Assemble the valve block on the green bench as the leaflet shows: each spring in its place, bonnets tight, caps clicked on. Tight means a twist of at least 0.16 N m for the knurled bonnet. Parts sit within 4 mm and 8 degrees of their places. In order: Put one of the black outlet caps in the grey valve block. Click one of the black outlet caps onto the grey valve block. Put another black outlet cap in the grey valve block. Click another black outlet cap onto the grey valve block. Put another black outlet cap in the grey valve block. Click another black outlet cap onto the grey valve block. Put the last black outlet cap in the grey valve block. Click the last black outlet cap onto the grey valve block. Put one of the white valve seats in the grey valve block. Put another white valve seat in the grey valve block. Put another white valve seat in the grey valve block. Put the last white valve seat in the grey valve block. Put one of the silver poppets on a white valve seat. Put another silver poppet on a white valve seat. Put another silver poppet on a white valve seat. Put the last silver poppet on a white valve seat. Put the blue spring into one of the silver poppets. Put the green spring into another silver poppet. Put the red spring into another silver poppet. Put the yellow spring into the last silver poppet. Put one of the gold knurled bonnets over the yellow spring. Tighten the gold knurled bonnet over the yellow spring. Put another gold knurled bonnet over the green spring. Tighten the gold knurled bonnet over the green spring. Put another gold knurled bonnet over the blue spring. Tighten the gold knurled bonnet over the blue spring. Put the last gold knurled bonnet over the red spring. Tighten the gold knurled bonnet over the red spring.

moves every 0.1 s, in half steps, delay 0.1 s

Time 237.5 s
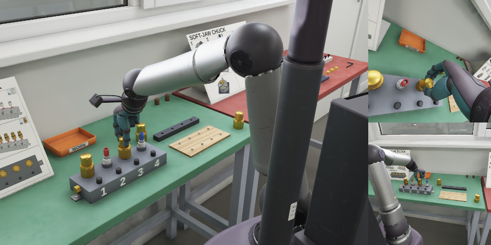C526 R461636494500600500467501595021t514528624i524564625m507564625r490543556l478542551e531547413

R504500500500624498500
R504500500500626500500t502517495
R504500500500624500500
R504500500500624500500
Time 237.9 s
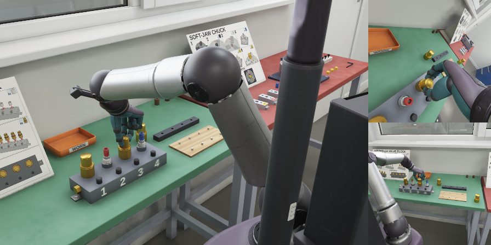C526 R461636494501600500537500593021t515527624i524563625m507564625r490543556l478542551e512557406

R504500498500624500500
R504500498498624500500
R502500498498624500500
R502500500496612500500
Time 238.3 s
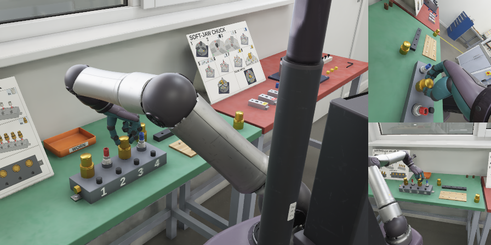C526 R461636494500600501590500544021t515527624i524563625m507564626r490543556l478542551e495571412

R502500500496576500500
hold
hold
hold
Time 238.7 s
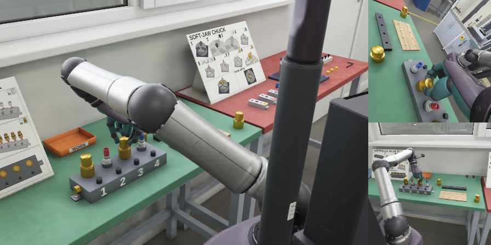C526 R461636494501600500600499495021t514527624i524563625m507564626r490543556l478542551e488579424

hold
Rt502511497i499495499m499494498
R502500498500494500500t501503500i500499500m500499500
R502500498500478500500t500498500i500501500m500502500
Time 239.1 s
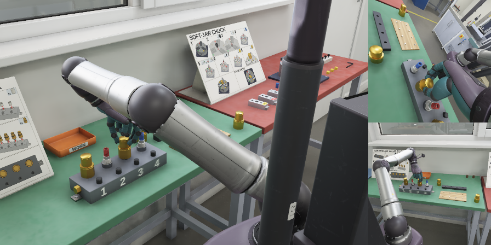C526 R461636494500600499600500494021t514527624i524563625m507564626r490543556l478542551e488580424

R502500498500458500500t500497500i500504500m501504500
R502498500502426502500t500496500i500504500m500504500
R502496500502396502500i500503500m500503500
R502496498502374502500t500499500i500502500m500503500r500499502l500499501
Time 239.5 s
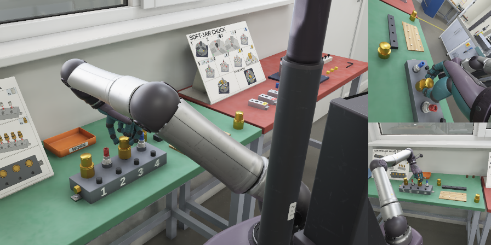C526 R461637494500600499599500515028t514524624i524567625m507568626r490543556l478542551e490576419

R504496498502366500500i500502500r500498506l501498505e590418424
R502498498502364500500m500501499r500499504l500499504
R502498500502364500500r500497504l500499502
R502498498502364500500m499500500r500498504l501498503
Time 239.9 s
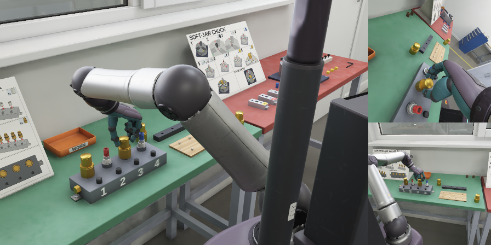C526 R461636494500600499562501579032t515523624i524570625m507570626r490541560l478540555e504563407

R502498498502366502500
R502498496502376502500
R502498498502386502500r500501502l500500501
R502498500502396502500l500501501
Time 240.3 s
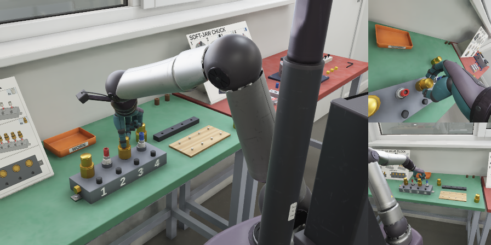C526 R461636494501600499488501599032t515523624i524570625m506570625r490539564l479538558e526550410

R502496500500408502500
R504494502500416502500l500501501
R504494502500422502500
R504496502500422502500
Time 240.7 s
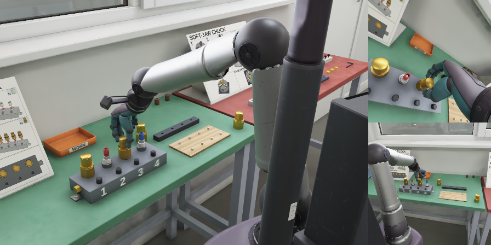C526 R461637493501600499436502577032t515523624i524570625m506570626r490540566l478539559e538546420

R502496502500420504500
R502496502500418504500
R500496502500408504500
R500496500498390502500
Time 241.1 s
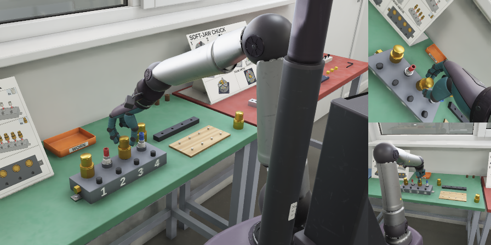C526 R461636494502600500408501540032t515523624i524570625m506570626r490540566l478539559e542546428

R500496500498376502500e466530588
R502496500498366504500
R502498500498364504500
R504498500496364502500
